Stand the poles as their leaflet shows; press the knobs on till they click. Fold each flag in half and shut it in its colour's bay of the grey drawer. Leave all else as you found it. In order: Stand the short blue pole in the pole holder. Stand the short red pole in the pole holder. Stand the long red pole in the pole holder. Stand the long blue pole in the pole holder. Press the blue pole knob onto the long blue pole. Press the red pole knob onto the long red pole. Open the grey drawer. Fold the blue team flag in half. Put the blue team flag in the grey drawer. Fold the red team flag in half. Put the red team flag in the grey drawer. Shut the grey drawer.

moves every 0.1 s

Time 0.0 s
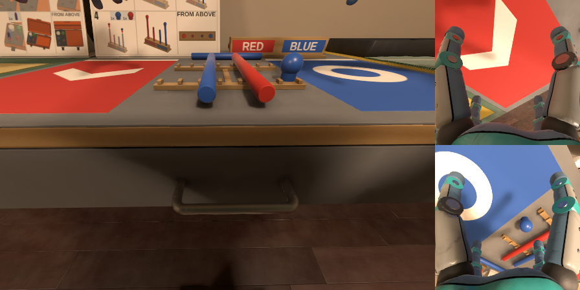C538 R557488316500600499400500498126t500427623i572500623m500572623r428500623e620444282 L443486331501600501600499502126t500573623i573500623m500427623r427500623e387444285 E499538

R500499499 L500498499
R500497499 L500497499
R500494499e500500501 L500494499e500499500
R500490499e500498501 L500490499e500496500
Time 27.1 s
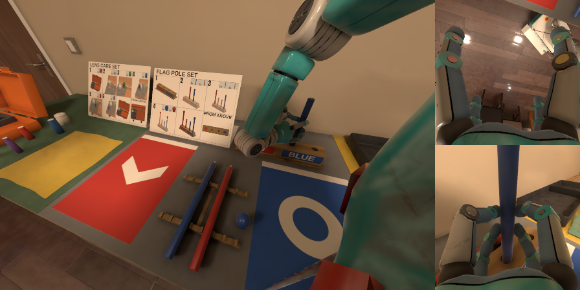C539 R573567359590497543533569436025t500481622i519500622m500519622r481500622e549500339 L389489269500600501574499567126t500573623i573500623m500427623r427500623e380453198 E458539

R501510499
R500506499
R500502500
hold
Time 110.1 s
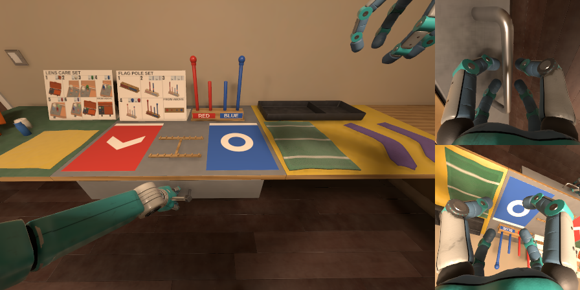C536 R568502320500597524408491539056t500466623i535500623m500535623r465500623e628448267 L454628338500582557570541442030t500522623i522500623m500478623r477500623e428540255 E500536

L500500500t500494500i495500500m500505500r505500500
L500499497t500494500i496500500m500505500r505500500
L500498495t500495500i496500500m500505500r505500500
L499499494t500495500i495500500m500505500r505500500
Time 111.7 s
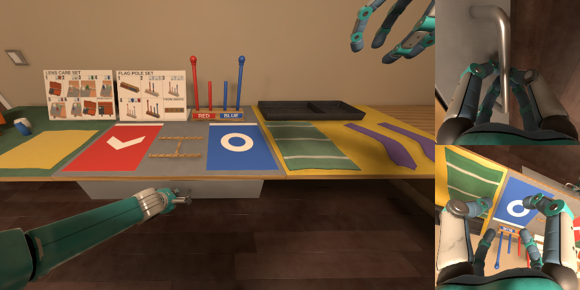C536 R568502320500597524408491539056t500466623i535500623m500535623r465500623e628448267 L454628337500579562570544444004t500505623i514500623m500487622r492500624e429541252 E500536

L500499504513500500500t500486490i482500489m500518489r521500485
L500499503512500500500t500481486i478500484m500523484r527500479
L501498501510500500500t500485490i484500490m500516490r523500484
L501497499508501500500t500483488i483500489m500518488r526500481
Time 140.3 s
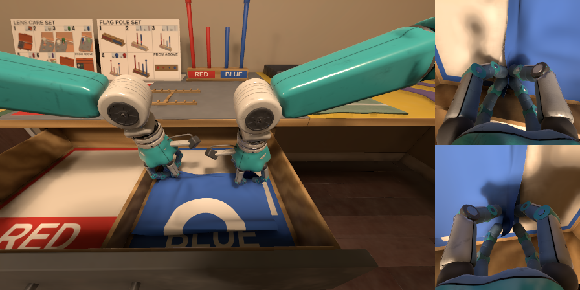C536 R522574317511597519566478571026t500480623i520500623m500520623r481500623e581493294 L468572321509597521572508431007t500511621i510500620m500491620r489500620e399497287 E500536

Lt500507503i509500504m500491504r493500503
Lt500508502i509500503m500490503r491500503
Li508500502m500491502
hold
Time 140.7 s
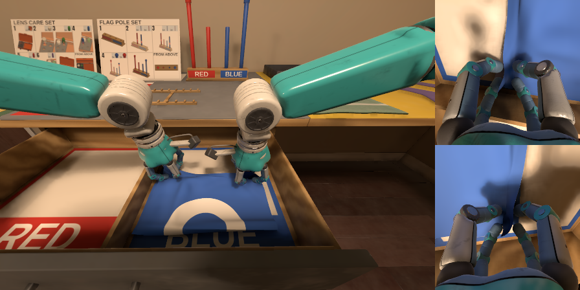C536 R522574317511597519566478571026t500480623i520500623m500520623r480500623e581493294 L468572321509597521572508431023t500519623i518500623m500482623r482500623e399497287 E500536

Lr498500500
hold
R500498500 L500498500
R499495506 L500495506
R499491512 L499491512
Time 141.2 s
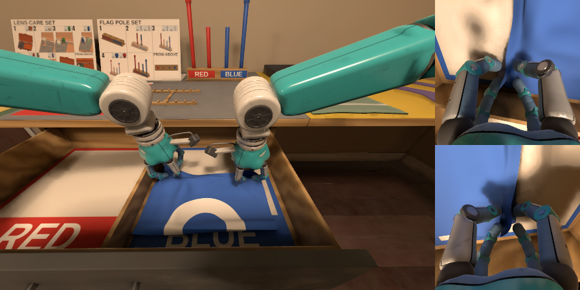C536 R522573319511597519566478571026t500480623i520500623m500520623r480500623e581492295 L468571323509597521572509431026t500520623i520500623m500481623r480500623e399497287 E500536

R498482511 L499482512
R498471507t500496500i504500500m500504500r495500500e501482505 L498472507t500504500i504500500m500496500r496500500
R498460498504500501500t500487500i513500500m500513500r487500500e506475506 L497460498503500501500t500513500i512500500m500487500r487500500e492476504
R498453490508500501500t500483500i518500500m500517500r483500500 L496453490508500502500t500518500i517500500m500482500r482500500e487473502
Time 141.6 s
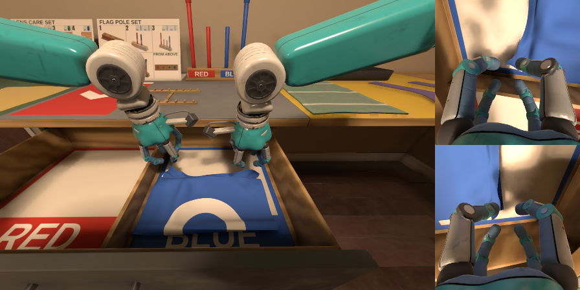C536 R521560321510597523567476571039t500473623i526500623m500526623r474500623e582485296 L467558325508597524572511431039t500527623i525500623m500475623r474500623e397490289 E500536

R498449486513499503500t500486500 L498448486513499502500t500514500i515500500e489474501
R498447487517498504500i509500500m500509500r491500500 L499447487517499503500
R501449493519499505500 L501449491520499504500
R504452500520499505500 L503452495521499505500
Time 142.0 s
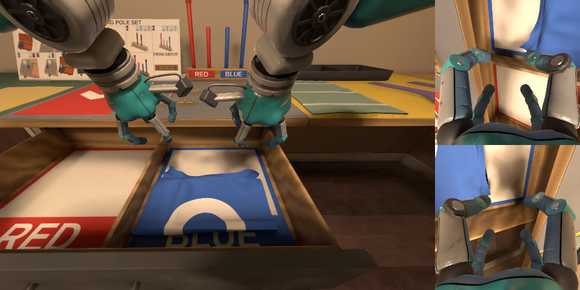C536 R521538318504588547567463564061t500462623i537500623m500537623r463500623e587473297 L467536321503587549571532438061t500537623i537500623m500463623r462500623e393480290 E500536

R505459505519499505500e511479498 L505459498519499505500
R505467506516499504500 L506467500516500504500e513485508
R503480504510500502500 L504481500509500502500
L501493500
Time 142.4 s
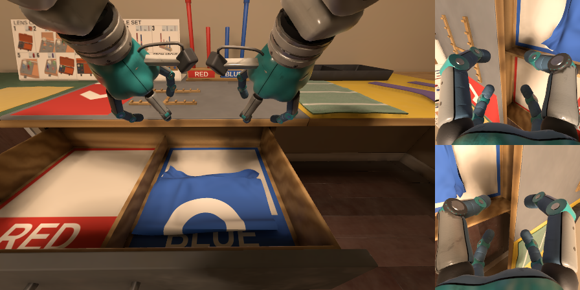C536 R522526321500578563569454556062t500462623i537500623m500537623r462500623e591466296 L469524321499577564570546446062t500537623i538500623m500462623r462500623e397474292 E500536

L499499499501500500500
hold
L500499499500500500500
hold
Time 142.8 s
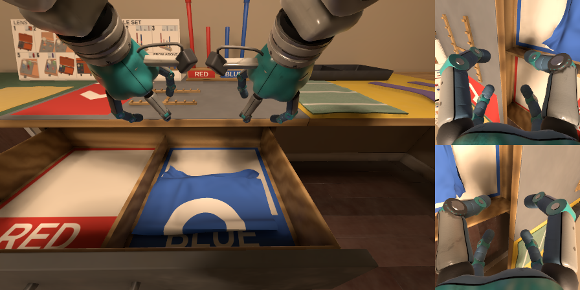C536 R522527321500578563569454556062t500462623i537500623m500537623r462500623e591466296 L468525321499577564570546446062t500537623i538500623m500462623r462500623e397474292 E500536

B499500504
B498500511
B498500520
B497500529
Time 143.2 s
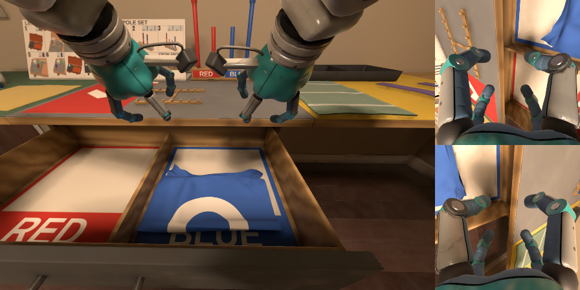C536 R522527321500578563569454556062t500462623i537500623m500537623r462500623e592466295 L468524321499577564570546446062t500537623i538500623m500462623r462500623e398474293 E500536

B495501537
R499499500 B494502543
L499498499 B493504550
B492505557
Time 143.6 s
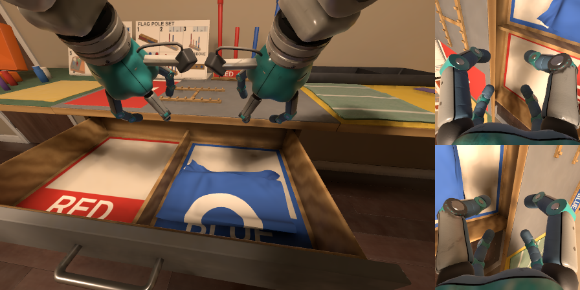C536 R522527321500578563569454556062t500462623i537500623m500537623r462500623e591467297 L468524321499577564570546446062t500537623i538500623m500462623r462500623e397474292 E500536

B492507566
B491508574
R499499500 L499499500 B490510579
B490512586
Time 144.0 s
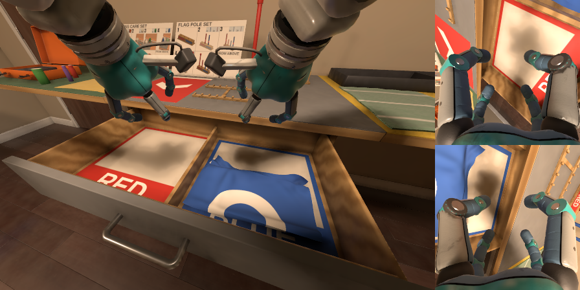C536 R522527321500578563569454556062t500462623i537500623m500537623r462500623e593467295 L468524321499577564570546446062t500537623i538500623m500462623r462500623e399474295 E500536

B490514593
R499499500 B490516599
R499499499500499500500 L500499499 B491518604
B492520607
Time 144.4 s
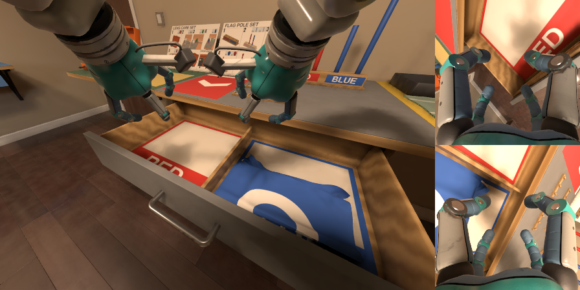C536 R521527321500578563568454557062t500462623i537500623m500537623r462500623e593467294 L468524321499577564570546446062t500537623i538500623m500462623r462500623e399474296 E500536

R500499501 L499500500500499500500 B493522606
L500499500 B492525604
B492527599
B492530599
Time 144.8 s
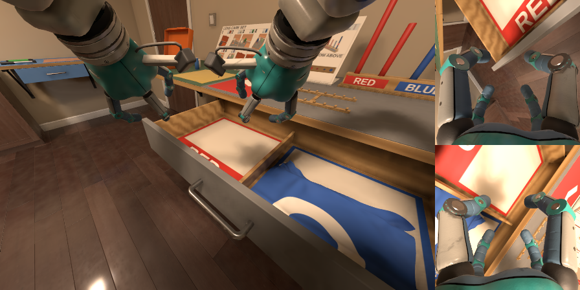C536 R522527321500578563568454557062t500462623i537500623m500537623r462500623e593467294 L468524321499576564570547446062t500537623i538500623m500462623r462500623e399474296 E500536

B493532597
R499499500 B493535589
B493537580
B493540572
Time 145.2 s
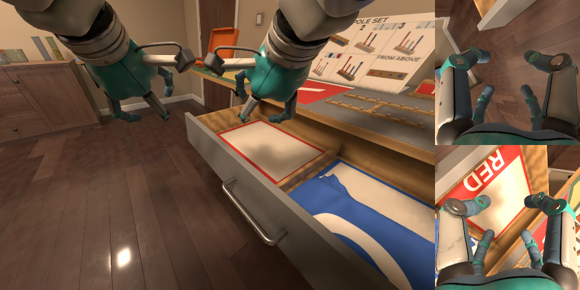C536 R521527321500578563568454557062t500462623i537500623m500537623r462500623e592467295 L468524321499577564570546446062t500537623i538500623m500462623r462500623e398474294 E500536

B493542570
B494544563
B494547550
R501499500 L501499501500501500500 B495549538
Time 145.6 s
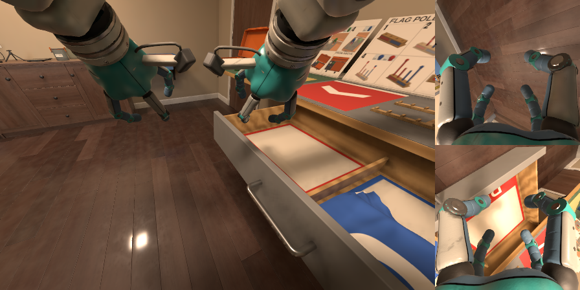C536 R521527321500578563568454557062t500462623i537500623m500537623r462500623e591467296 L468525321499577564570546446062t500537623i538500623m500462623r462500623e397474293 E500536

R502499499500501500500 B495550533
B496551524
B496553509
R502498499 B498554502
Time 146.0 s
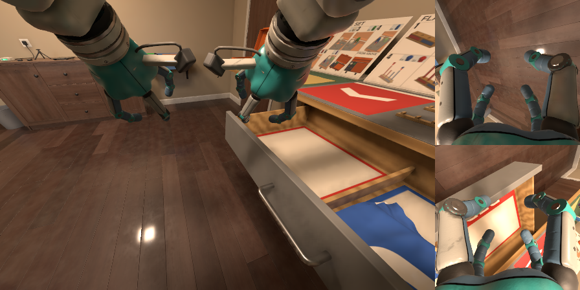C536 R522527321500578563569454557062t500462623i537500623m500538623r462500623e591467296 L468525321499577564570546446062t500537623i538500623m500462623r462500623e397474292 E500536

B502554499
L499499500 B510555488
B519555480
R502500501 B527554479
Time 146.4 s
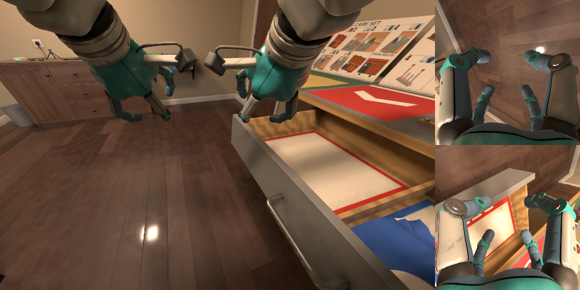C536 R522527321500578563569454557062t500462623i537500623m500538623r462500623e591467295 L468524321499577564570546446062t500537623i538500623m500462623r462500623e397474290 E500536

B535553479
B543553478
B549552478
B555551478
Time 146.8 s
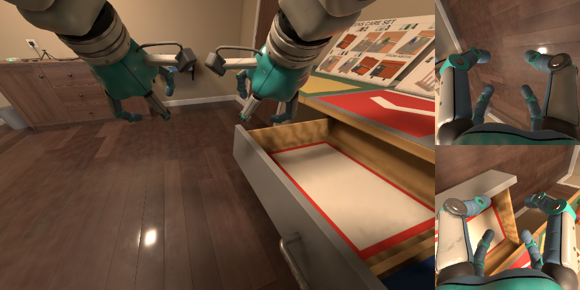C536 R522527321500578563568454557062t500462623i537500623m500538623r462500623e591467293 L468524321499577564570546446062t500537623i538500623m500462623r462500623e397474289 E500536

B560550478
B564549478
B566547479
B568546479
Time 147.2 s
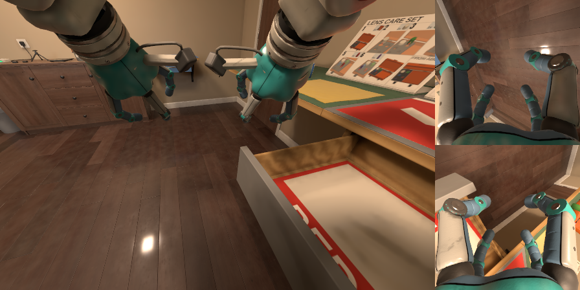C536 R522527321500578563568454557062t500462623i537500623m500538623r462500623e591467292 L468524321499577564570546446062t500537623i538500623m500462623r462500623e397474288 E500536

B569545478
B567544477
L501499499 B565543477
B561542478
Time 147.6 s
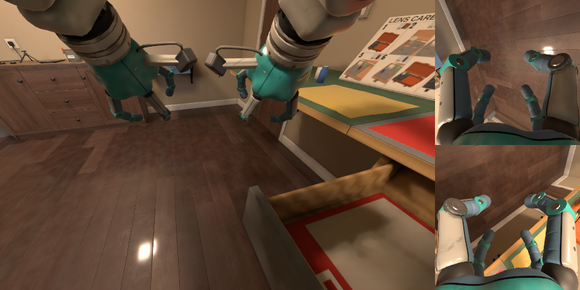C536 R522527321500578563568454557062t500462623i537500623m500538623r462500623e591467293 L468524321499577564570546446062t500537623i538500623m500462623r462500623e397474289 E500536

B557541478
B551540477
B545539477
B537539477
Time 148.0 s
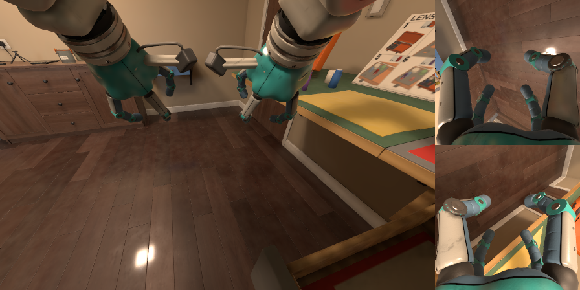C536 R522527321500578563568454557062t500462623i537500623m500538623r462500623e591467294 L468525321499577564570546446062t500537623i538500623m500462623r462500623e397474290 E500536

B529538477
B521538477
B512538477
B503538476
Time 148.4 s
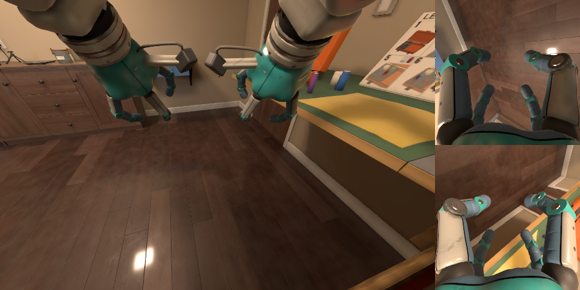C537 R522527321500578563568454557062t500462623i537500623m500538623r462500623e591467296 L468525321499577564570546446062t500537623i538500623m500462623r462500623e397474291 E500536

B497538471
R502498498 B494536478
B492534491
B492533484
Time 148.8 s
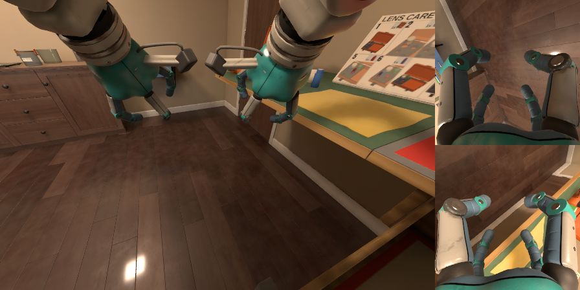C536 R522527321500578563568454557062t500462623i537500623m500538623r462500623e591467298 L468525321499577564570546446062t500537623i538500623m500462623r462500623e396474291 E500536

B491532477
B490531470
B488529466
R500499500 B488527463
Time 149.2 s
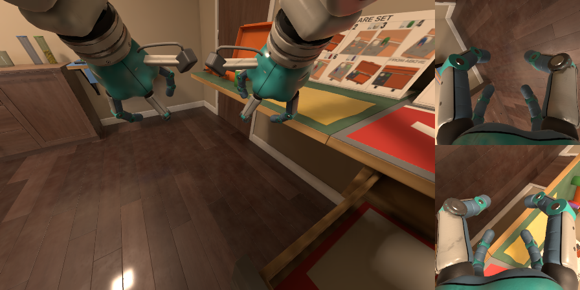C536 R522527321500578563568454557062t500462623i537500623m500538623r462500623e590467299 L468525321499577564570546446062t500537623i538500623m500462623r462500623e396474291 E500536

B487524460
L501499500 B487522454
R501499500 B487520449
B487517445
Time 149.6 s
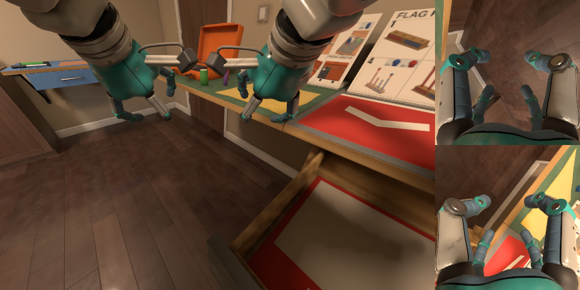C536 R522527321500578563569454557062t500462623i537500623m500538623r462500623e589467299 L469525321499577564570546446062t500537623i538500623m500462623r462500623e395474290 E500536

B487515439
B487512436
B487509433
R500499500 L500499500 B488506429
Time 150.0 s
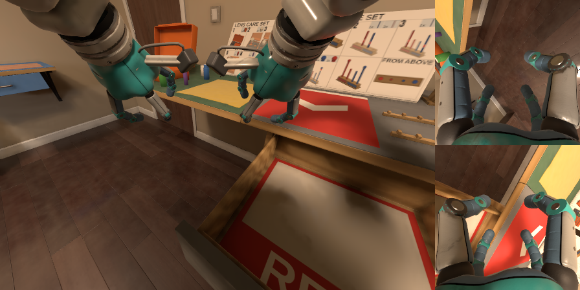C536 R522527321500578563568454557062t500462623i537500623m500538623r462500623e589467300 L469525321499577564570546446062t500537623i538500623m500462623r462500623e395474290 E500536

B489504426
R501499500 L501499500 B489501422
B490499422
B491496422
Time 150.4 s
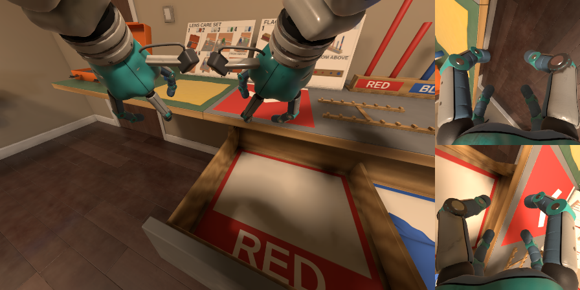C536 R523527321500578563568454557062t500462623i537500623m500538623r462500623e592467296 L469524321499576564570546446062t500537623i538500623m500462623r462500623e398474293 E500536

B491494421
B492492422
B493490426
B493488432
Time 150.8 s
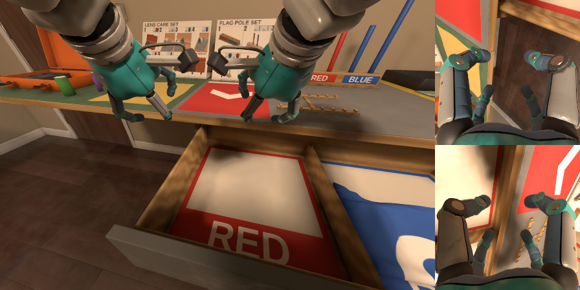C536 R523527321500578563568454557062t500462623i537500623m500538623r462500623e590467299 L469524321499577564570546446062t500537623i538500623m500462623r462500623e396474291 E500536

B493486437
B493484443
B493481451
B494480459
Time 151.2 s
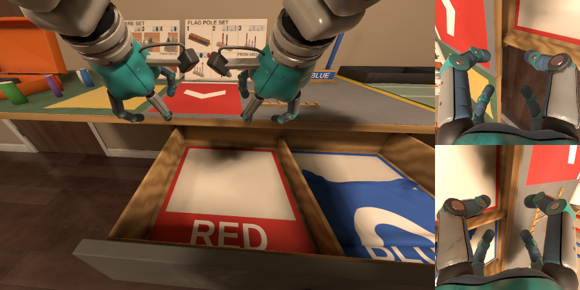C536 R523527321500578563568454557062t500462623i537500623m500538623r462500623e592467296 L469525321499577564570546446062t500537623i538500623m500462623r462500623e398474293 E500536

B494478468
B495477478
L499498499 B496476483
hold
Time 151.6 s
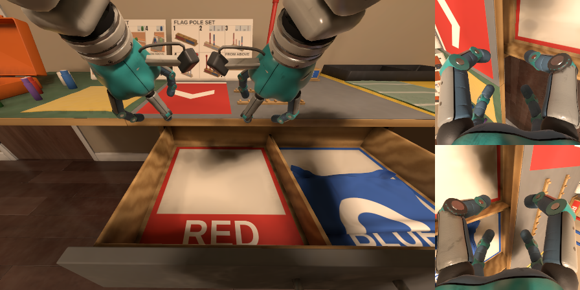C536 R523527321500578563568454557062t500462623i537500623m500538623r462500623e592467296 L469525321499577564570546446062t500537623i538500623m500462623r462500623e398474292 E500536

R499499499
hold
hold
hold
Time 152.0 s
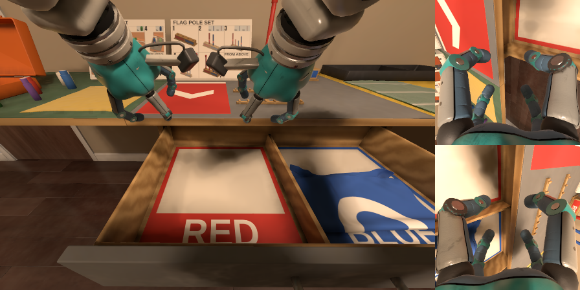C536 R522527320500578563568454557062t500462623i537500623m500538623r462500623e592467296 L469524321499577564570546446062t500537623i538500623m500462623r462500623e398474292 E500536

L499499499
hold
R500498499
hold
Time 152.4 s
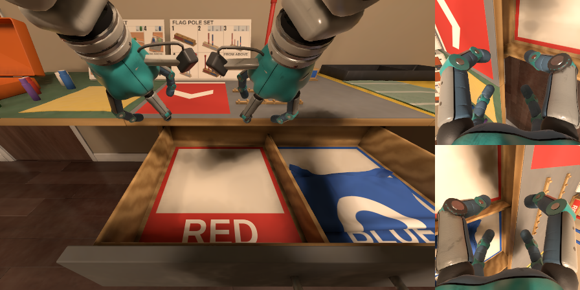C536 R522527321500578563568454557062t500462623i537500623m500538623r462500623e592467296 L469524321499577564570546446062t500537623i538500623m500462623r462500623e397474292 E500536

hold
R493499515501500500500 L493499516501500500500 B500500500
R485499533502500500500 L485500533502500500500
R479500545503500500500e481502505 L480501545503500500500e484495492
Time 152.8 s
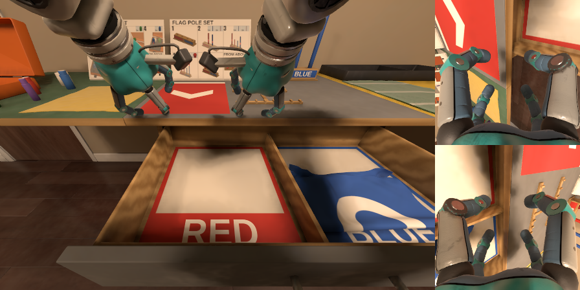C536 R518527330500577564569453556062t500462623i537500623m500538623r462500623e589467297 L465525331499575566570547447062t500537623i538500623m500462623r462500623e394474291 E500536

R476500549503500500500e475502505 L477501550503501500500e487495493
R476500552504500500500e472505505 L477500553504501500500e489497494
R475500553505500501500e469507504 L476501554505501500500e493500496
R476500552505500501500e467508503 L476501553504500500500e497502498
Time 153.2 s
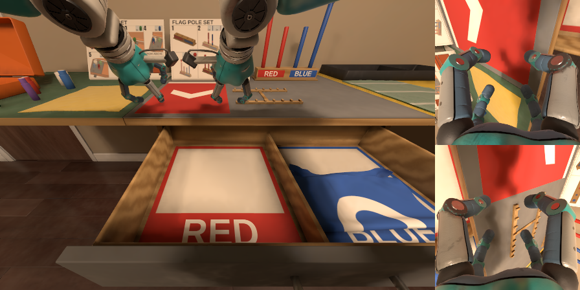C536 R508527353500573568569450552062t500462623i537500623m500538623r462500623e577469299 L455526354500572570569550449062t500537623i538500623m500462623r462500623e390472288 E500536

R478500549504500500500e465508501 L478501550504500500500e500503500
R481500542e467508500 L482500542e505502502
R484499534502500500500e471507498 L485499534502501500500e505501503
R491499519 L492498519
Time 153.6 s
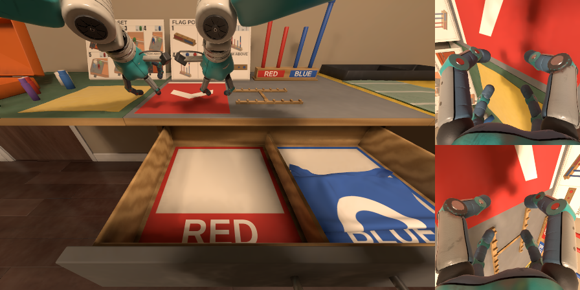C536 R501528370501571571569448551062t500462623i537500623m500538623r462500623e563472299 L447526372500569572569552450062t500537623i538500623m500462623r462500623e391473289 E500536

L498499505
L501498499
hold
hold
hold
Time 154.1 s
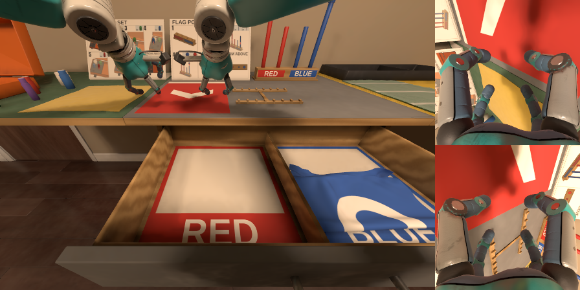C536 R500528371501571571569448551062t500462623i537500623m500538623r462500623e562472299 L447526372500569572569552450062t500537623i538500623m500462623r462500623e391473289 E500536

R500498499 L500498498
hold
L500499498
hold
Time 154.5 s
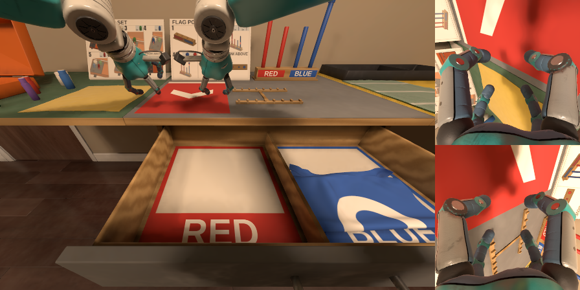C536 R500528371501571571569448551062t500462623i537500623m500538623r462500623e562472299 L447526372500569572569552450062t500537623i538500623m500462623r462500623e391473289 E500536

hold
hold
R501510505500500501500 L499510504500499500500
R502521510500501502500 L499520508
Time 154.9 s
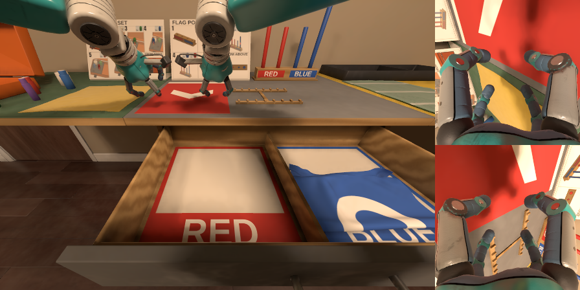C536 R501531372500571571570449550062t500462623i537500623m500538623r462500623e561474299 L447529373500569572570552450062t500537623i538500623m500462623r462500623e392474290 E500536

R501523508 L500522507500499500500
R500516504 L500516503
R500510500 L500510500
R501507498 L500507498
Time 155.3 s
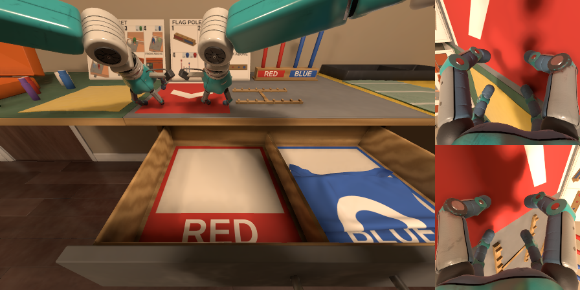C536 R501538374500570571570450550061t500463623i537500623m500538623r462500623e559479298 L447536375499569572570552451061t500537623i538500623m500462623r462500623e394480290 E500536

R500504492 L500503493
R500503486 L499502486e493499496
R500502480 L499502480t500503501e491499495
R500502476t500495501r496500500 L500501476t500505501e489499494
